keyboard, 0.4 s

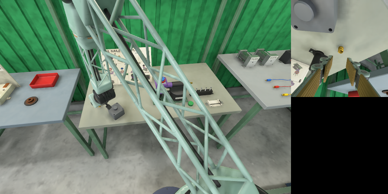R -346 738 643, -41 75 51, -78 0 -63, 45. Camera 815, 0 73 68, 100 0 0

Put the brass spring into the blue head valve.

> a5 f20 w6
